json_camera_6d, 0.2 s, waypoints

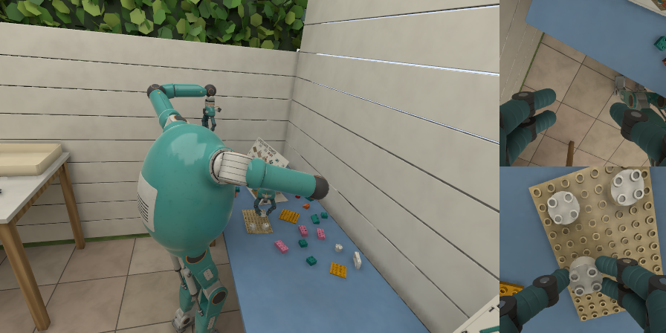R 73 235 1328, -10 90 42, -99 -12 3, 23, tips 0 -20 145, 12 19 146, -12 21 147. L -252 -229 1596, -9 90 42, 62 38 -68, 50, tips 0 34 146, 12 -33 147, -12 -33 147. Base. Camera 827, 9 -90 -42
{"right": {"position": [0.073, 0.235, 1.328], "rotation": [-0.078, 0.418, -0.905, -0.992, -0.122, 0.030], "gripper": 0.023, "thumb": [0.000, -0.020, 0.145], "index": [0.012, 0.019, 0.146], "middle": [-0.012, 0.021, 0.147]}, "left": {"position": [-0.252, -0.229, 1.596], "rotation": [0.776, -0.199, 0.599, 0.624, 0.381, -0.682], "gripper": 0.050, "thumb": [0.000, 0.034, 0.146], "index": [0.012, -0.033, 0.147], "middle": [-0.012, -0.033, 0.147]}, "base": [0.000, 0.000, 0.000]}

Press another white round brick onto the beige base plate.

{"right": {"position": [0.072, 0.243, 1.332], "rotation": [-0.075, 0.422, -0.904, -0.992, -0.120, 0.027], "gripper": 0.009, "thumb": [0.000, -0.006, 0.140], "index": [0.012, 0.010, 0.143], "middle": [-0.012, 0.008, 0.143]}, "left": {"position": [-0.252, -0.229, 1.596], "rotation": [0.776, -0.206, 0.596, 0.624, 0.388, -0.678], "gripper": 0.050, "thumb": [0.000, 0.034, 0.146], "index": [0.012, -0.033, 0.147], "middle": [-0.012, -0.033, 0.147]}, "base": [0.000, 0.000, 0.000]}
